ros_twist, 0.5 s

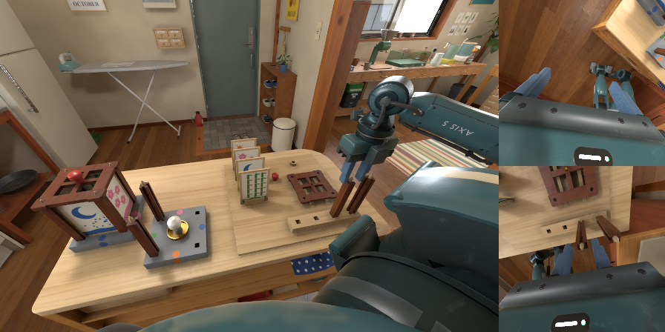R 235 -469 197, -1 0 -100, -40 -92 1, 36. L 352 385 342, 0 0 -100, 0 -100 0, 110. Base. Head -35 40. Camera 99 -49 528, 63 -44 -64, -57 -82 0

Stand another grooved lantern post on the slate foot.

right_twist: {linear: {x: -0.001, y: 0.000, z: -0.103}, angular: {x: 0.00, y: 0.00, z: -0.01}}
right_gripper: {position: 0.030}
left_twist: {linear: {x: 0.000, y: 0.000, z: 0.000}, angular: {x: 0.00, y: 0.00, z: 0.00}}
left_gripper: {position: 0.110}
cmd_vel: {linear: {x: 0.000, y: 0.000}, angular: {z: 0.000}}
head: {pan: 0.00, tilt: 0.00}
